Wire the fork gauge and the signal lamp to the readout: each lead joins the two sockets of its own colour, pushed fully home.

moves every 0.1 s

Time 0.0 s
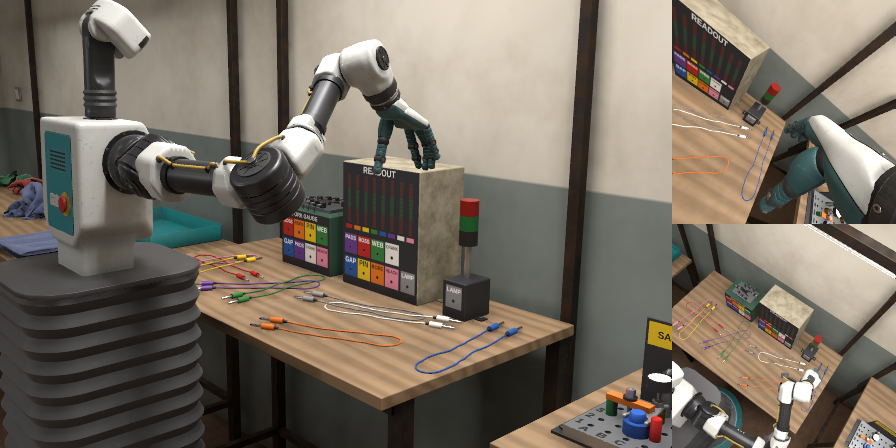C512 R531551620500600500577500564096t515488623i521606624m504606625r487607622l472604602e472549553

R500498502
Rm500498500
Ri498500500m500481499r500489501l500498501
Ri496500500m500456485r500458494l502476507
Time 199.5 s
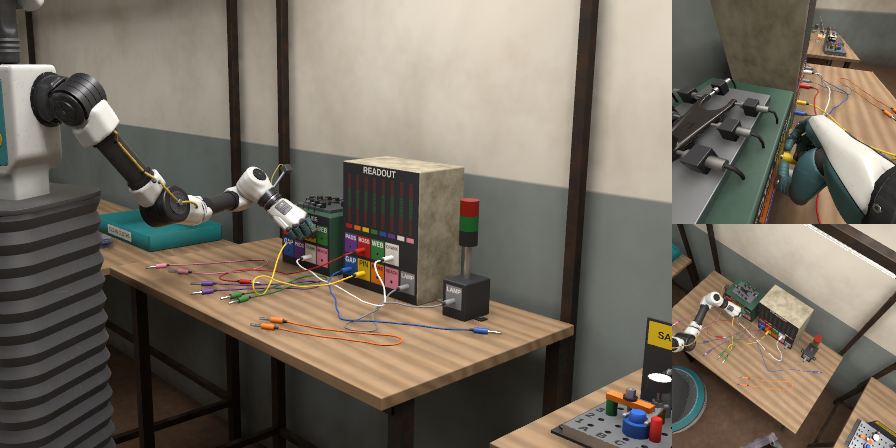C512 R482623775544584532559500419008t516531606i518565608m507543570r490541562l478540557e393589720

Rt503492501m500500505r500500502l500500502
Ri500501500m500501505l501500502
R498500500t503496501i500499500m499501506r500500502
R493501495499498502500m499502506r500500502l501500501
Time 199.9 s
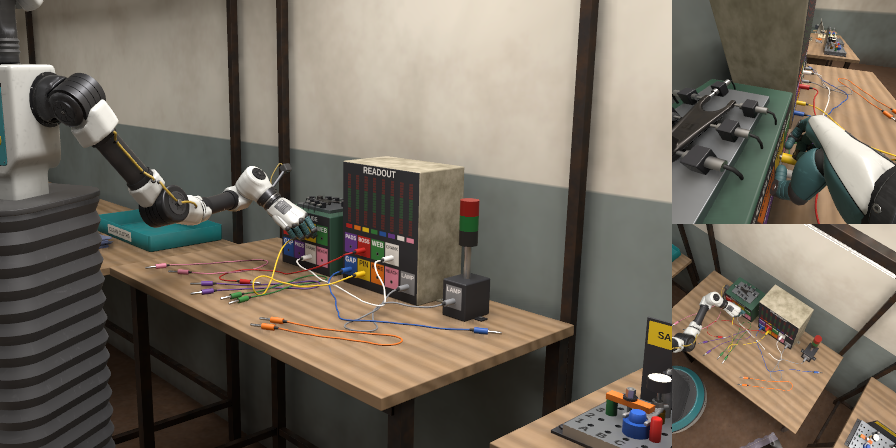C512 R481622775544584532559500420015t518525606i517567607m506543574r490541564l479539559e392589720

R488502489497496504500t503499501
R484503485496496505500t500502500r500499501
R484502485497496504500t498503500
R490499491498497502500t498503499m500500499r500499501
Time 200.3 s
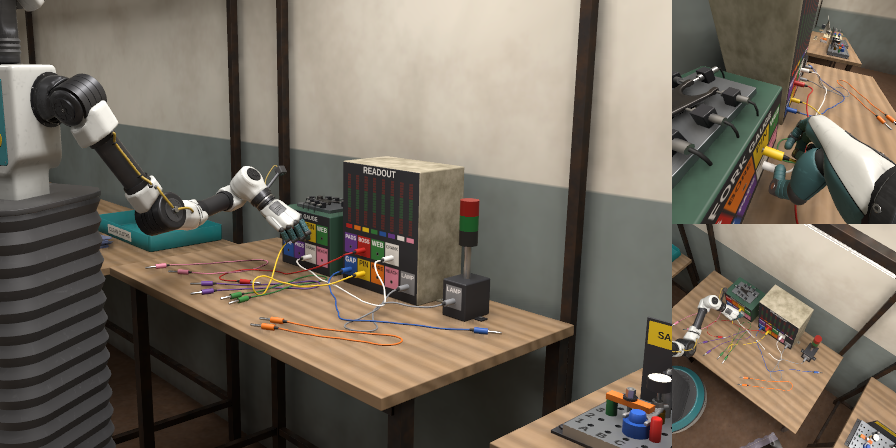C512 R476624769537588531564500423014t518526607i517567608m506544578r490541565l479540559e391593713

Rt499502500
R498498500m500500498
Rm500499498
Rt500504500i501495500
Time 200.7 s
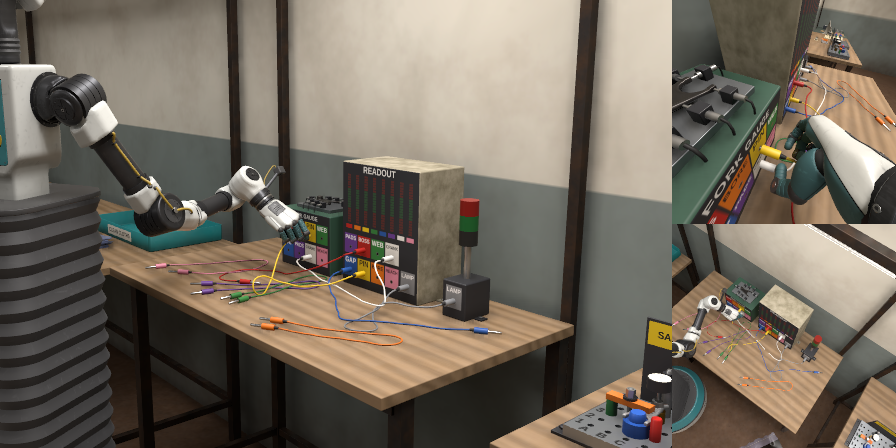C512 R475624769536588530565500424012t518528607i517566607m506544575r490540566l479540559e391593712

Rt500504500
Ri500495500m500500499
Rt500502499i500495500
Rt500502499i500495500
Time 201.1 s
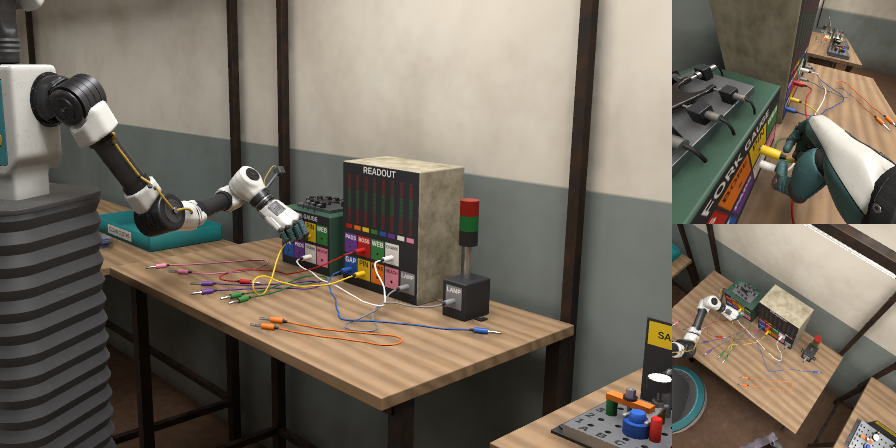C512 R475624769536588530565500424004t518532606i518560608m506543574r490540566l479540559e391593712

Rt500502500i501495500
Rt500503500i501495500
Rt500503500i501495500
Rt500503500i500495500
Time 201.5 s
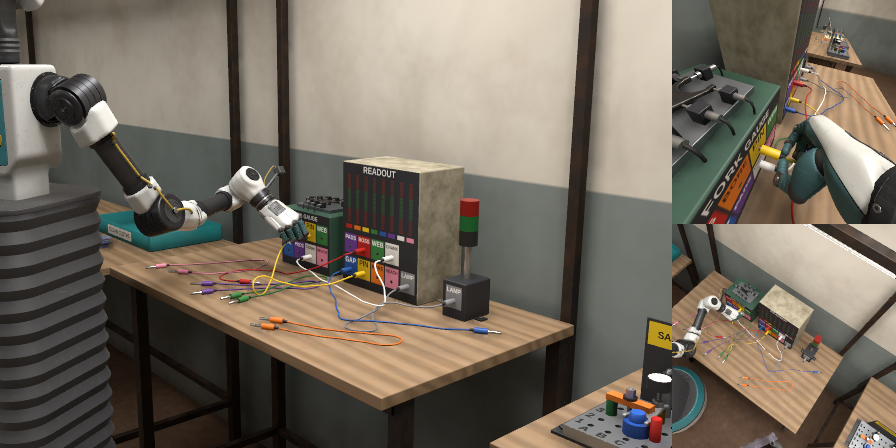C512 R475624769536588530564500424000t518535607i519554609m506543574r490540566l479540559e391593712

Rt500499500i500499499
Rt501510494i502489493m500500499r500500499l500500499
Rt502519489i504482487m500500497r500500497l500500497
Rt502514492i503486491
Rt501512494i502488493m500500497r500500497l501500498
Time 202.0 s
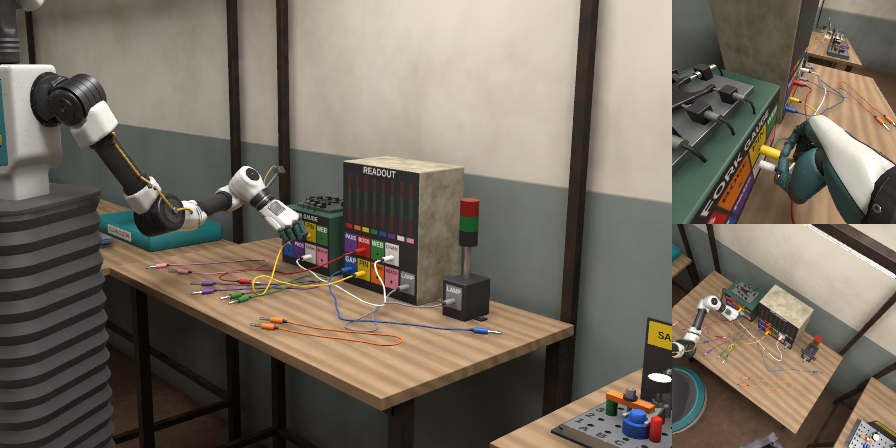C512 R475624769536588530564500424000t518537606i519552607m506543571r490540563l479540556e391593712

Rm500500497r500500497l501501498
Rm500500497l501501498
Rt502516491i503485490m500500497r500500497l500500498
Rt501513493i502487492m500500497l500500498
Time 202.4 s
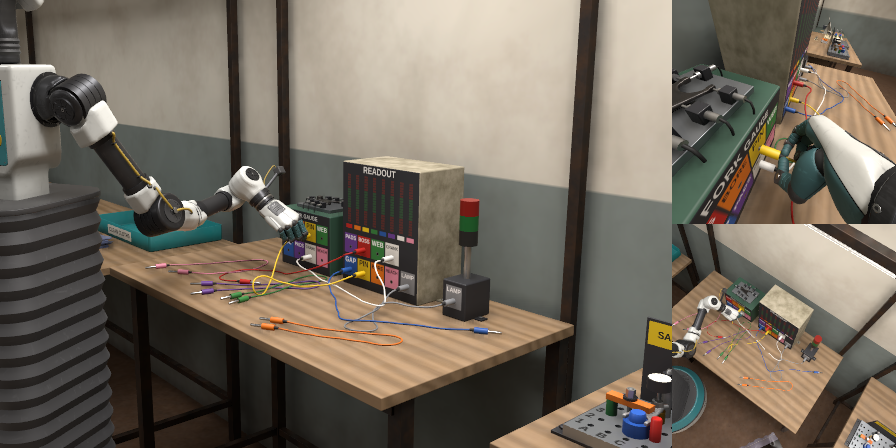C512 R475624769536588530564500424000t518537606i519552608m506543567r491540560l479540554e391593712

Rm500500497r500500497l500500498
Rt502514492i503486491m500500497l500501498
Rt502517490i503483488m500501498r499501498
Rt503520487i504481485m500501498
Rt502517489i504483488l500501499
Rt503521486i505480484m500501499r500501499
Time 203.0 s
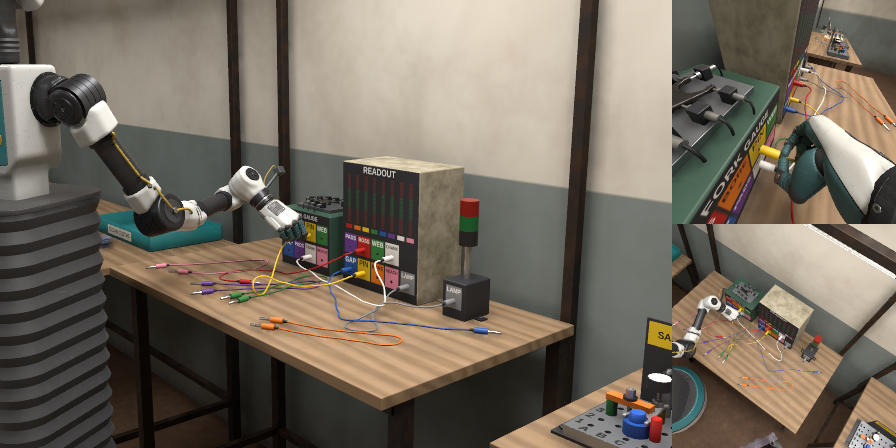C512 R475624769536588530564500424000t518537606i519552608m506544563r490541557l478541551e391593712

R501498503501501499500t503523484i505478482
R503499505502501498500t503521486i505480484r500502499
R505498507502501497500t504523484i506478482
R507497509503501497500t504525482i506476480
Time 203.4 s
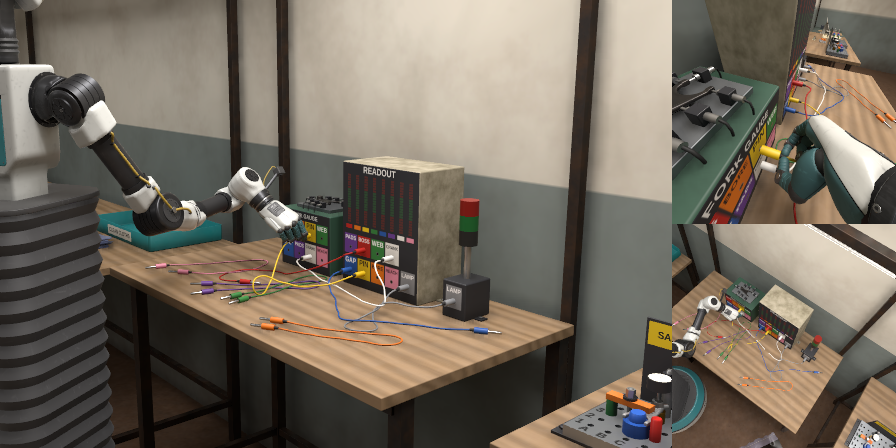C512 R476624769539587531563500422000t517538606i519552608m506545562r490543556l478542551e391593712

R509497511503502497500t505526480i507475478
R509498511
R509497511502500498500i506475479
hold
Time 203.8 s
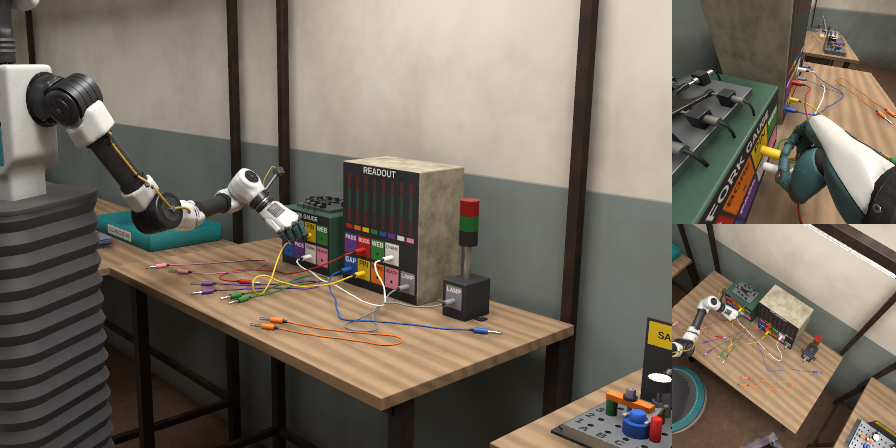C512 R476624770541585532561500421000t517538605i519553607m506545562r490543556l478542551e390593714

hold
R504497505t505525482i506475480
R500496500t503518488i504483487m500500502r500499502l500499501
R499497499t501503497i500499497m500499506r500499503l501499503
